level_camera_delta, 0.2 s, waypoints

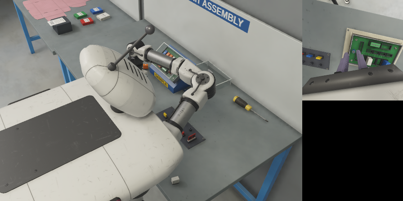R -94 942 1090, -8 99 -14, -85 1 53, 24. Base. Camera 1044, -1 68 74, 100 1 0

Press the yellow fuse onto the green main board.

R532500482503549497497 B500500500
